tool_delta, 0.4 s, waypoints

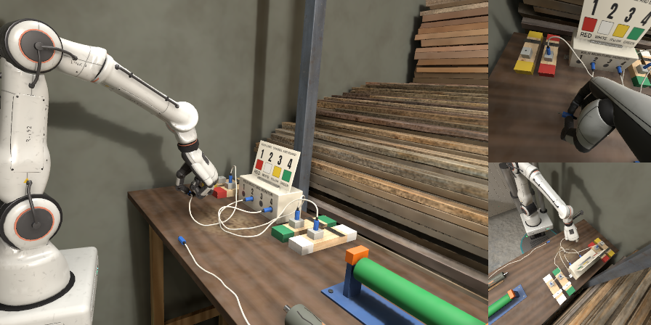R -171 393 1098, -43 88 20, 90 39 19, 0, tips 25 52 154, 26 80 156, 9 64 89, -14 61 79, -31 60 72. Base. Camera 443, 1 24 97, 100 -5 0

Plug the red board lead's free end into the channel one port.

R508538490479502543500t501508497i501492496m500500501r499500500l501500500 B500500500
